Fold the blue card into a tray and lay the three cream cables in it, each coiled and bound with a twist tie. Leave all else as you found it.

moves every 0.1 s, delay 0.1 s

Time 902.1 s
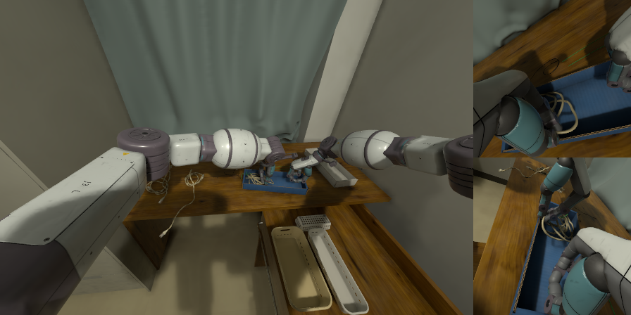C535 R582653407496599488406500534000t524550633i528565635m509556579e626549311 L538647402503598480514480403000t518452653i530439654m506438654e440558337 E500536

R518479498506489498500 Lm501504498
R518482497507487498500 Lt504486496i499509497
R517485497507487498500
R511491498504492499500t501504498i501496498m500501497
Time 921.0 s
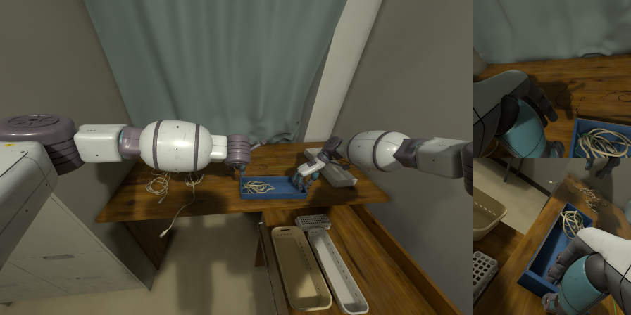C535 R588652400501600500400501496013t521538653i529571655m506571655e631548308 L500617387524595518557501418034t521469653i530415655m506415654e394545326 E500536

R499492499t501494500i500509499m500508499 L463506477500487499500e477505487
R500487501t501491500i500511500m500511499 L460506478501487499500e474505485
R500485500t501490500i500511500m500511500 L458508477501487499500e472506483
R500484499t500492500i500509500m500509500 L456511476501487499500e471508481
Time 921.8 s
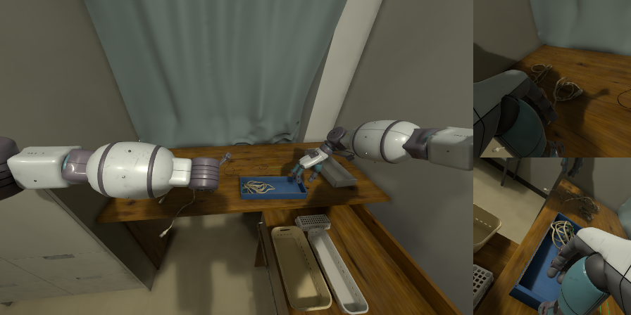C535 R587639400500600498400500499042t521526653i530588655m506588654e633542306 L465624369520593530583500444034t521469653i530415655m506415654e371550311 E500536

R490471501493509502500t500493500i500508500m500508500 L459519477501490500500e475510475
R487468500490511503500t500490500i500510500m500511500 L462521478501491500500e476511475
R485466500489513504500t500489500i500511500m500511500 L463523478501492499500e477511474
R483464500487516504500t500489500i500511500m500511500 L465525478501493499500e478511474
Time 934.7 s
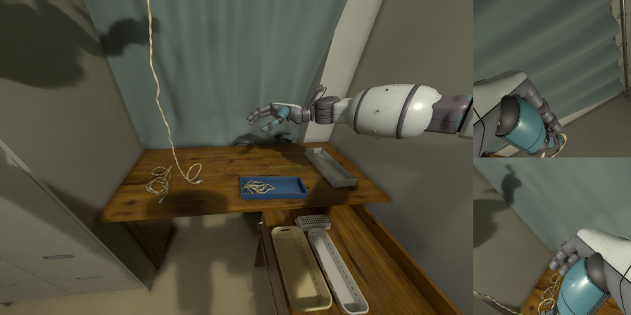C535 R521562397415534461458500591076t521510653i530606655m506606654e637524300 L442415389600497502502500400000t521456654i529437655m507441654e357500284 E500536

L504434485500500492500e522468504
L504435486500500493500e525469503
L503434486501501493500e529465503
L504433485501501493500e534467508
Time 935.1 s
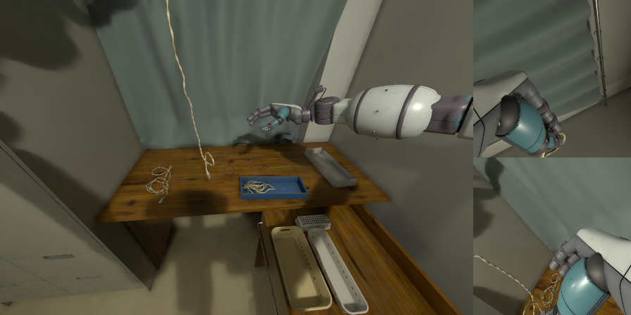C535 R521562397415534461458500591076t521510653i530606655m506606654e637524300 L443391384599488501501499400000t521456654i529437655m507441654e367487286 E500536

L504435486500500492500
L504435487500500492500
L504439487500500493500
L503461491500500495500
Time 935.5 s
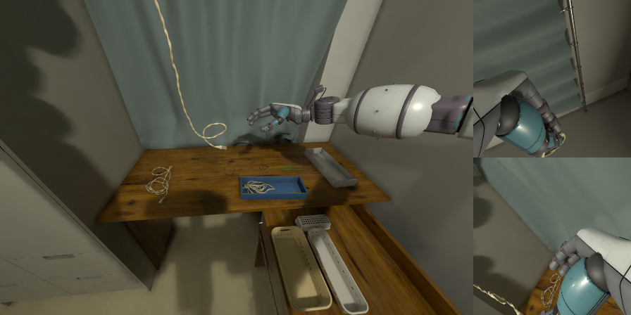C535 R521562397415534461458500591076t521510653i530606655m506606654e637524300 L444359377597477499499500400000t521456654i529437655m507441654e383472289 E500536

L502485496
hold
hold
hold
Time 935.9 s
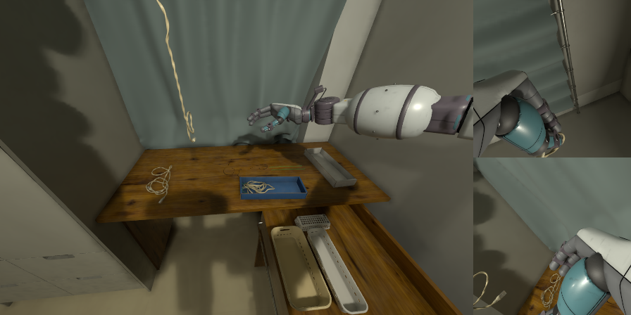C535 R521562397415534461458500591076t521510653i530606655m506606654e637524300 L445352375597474499499500400000t521456654i529437655m507441654e390465288 E500536

hold
R502500499
hold
hold
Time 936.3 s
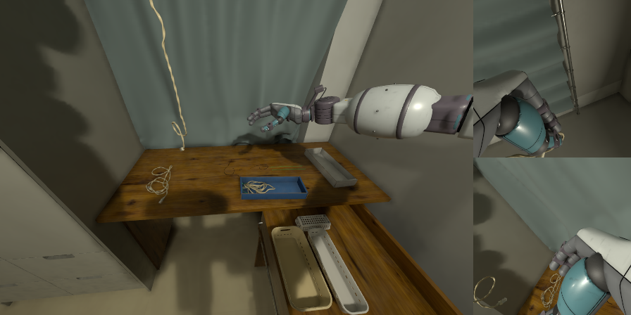C535 R521562397415534461458500591076t521510653i530606655m506606654e637524300 L445352375597474499499500400000t521456654i529437655m507441654e390466288 E500536

hold
hold
hold
hold
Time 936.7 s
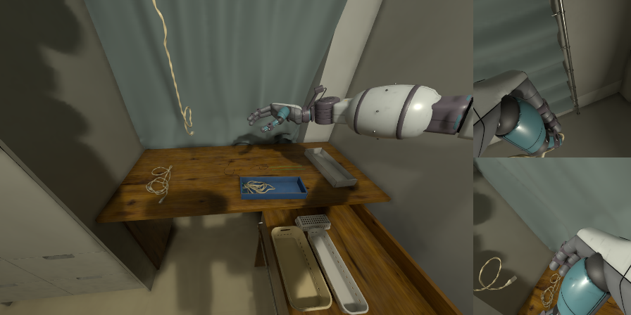C535 R521562397415534461458500591076t521510653i530606655m506606654e637524300 L445353376597474499499500400000t521456654i529437655m507441654e390466288 E500536

hold
hold
hold
hold
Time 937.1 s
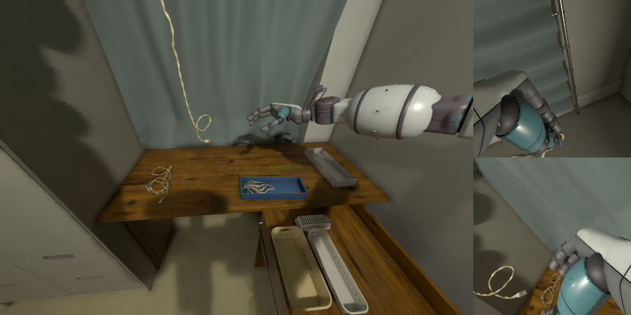C535 R521562397415534461458500591076t521510653i530606655m506606654e637524300 L445352375597474499499500400000t521456654i529437655m507441654e390466288 E500536

hold
hold
hold
hold
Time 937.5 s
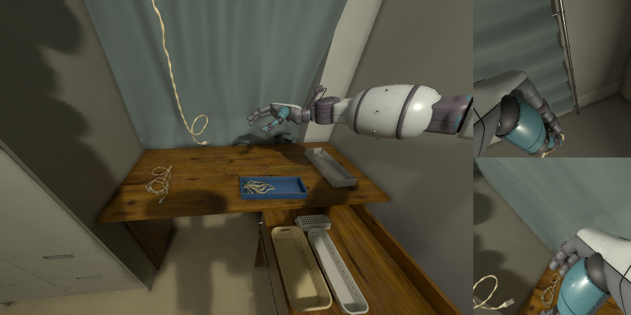C535 R521562397415534461458500591076t521510653i530606655m506606654e637524300 L445353376597474499499500400000t521456654i529437655m507441654e390466288 E500536

hold
hold
hold
B497501500
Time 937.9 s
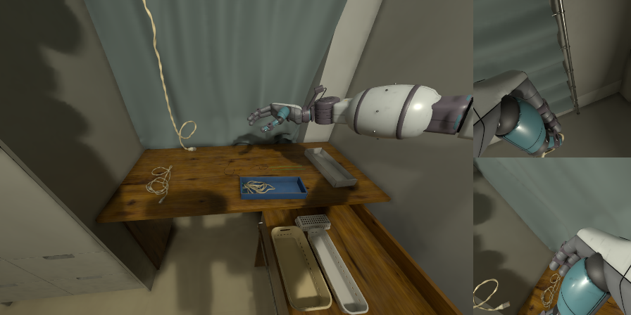C535 R521562397415534461458500591076t521510653i530606655m506606654e637524300 L445353375597474499499500400000t521456654i529437655m507441654e390466288 E500536

B492504501
B486507501
R499498497500500500500 B479511502
B472514502
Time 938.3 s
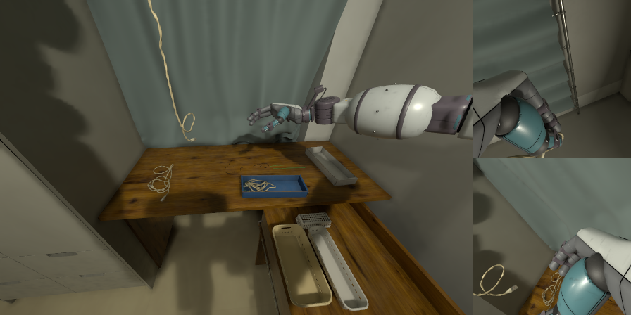C535 R521563397415534461458500591076t521510653i530606655m506606654e637524300 L445353376597474499499500400000t521456654i529437655m507441654e390466288 E500536

L496498494 B466517503
B460519503
B455522504
B450524504
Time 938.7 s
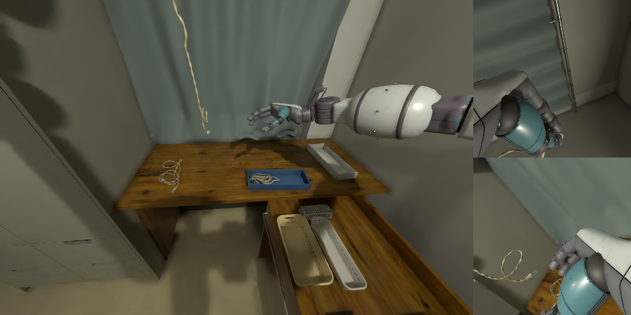C535 R521563397415534461458500591076t521510653i530606655m506606654e638524302 L445353376597474499499500400000t521456654i529437655m507441654e392466290 E500536

B446526505
B442528505
B439530505
B437531505
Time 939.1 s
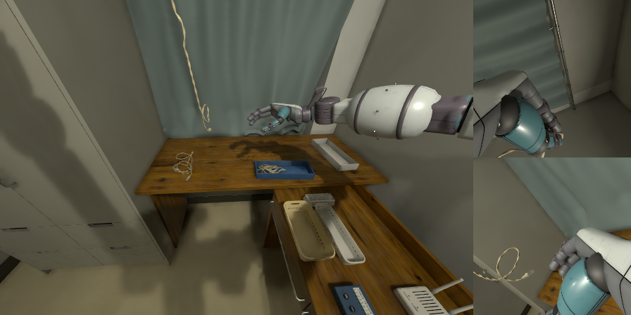C535 R521563397415534461458500591076t521510653i530606655m506606654e638524303 L445353376597474499499500400000t521456654i529437655m507441654e392466291 E500536

B435532505
B433532506
B432532506
B433532506
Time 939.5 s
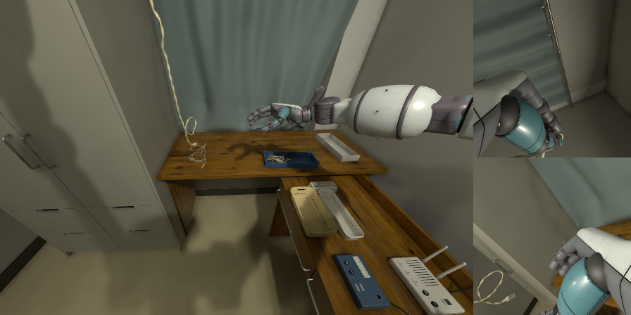C535 R521563397415534461458500591076t521510653i530606655m506606654e639524303 L445353376597474499499500400000t521456654i529437655m507441654e392466292 E500536

B434532505
B435532505
B437531505
B440529505
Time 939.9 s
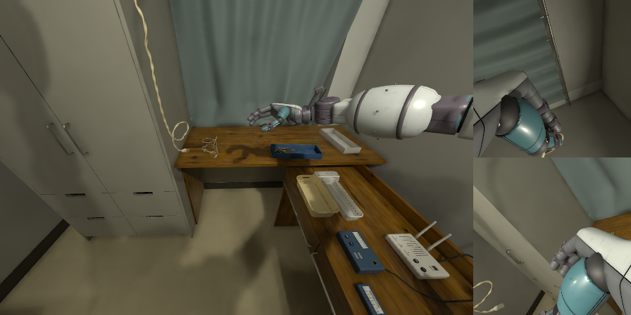C535 R521562397415534461458500591076t521510653i530606655m506606654e637525300 L445352375597474499499500400000t521456654i529437655m507441654e390466289 E500536

B443527505
B447526504
B452524504
B457521504
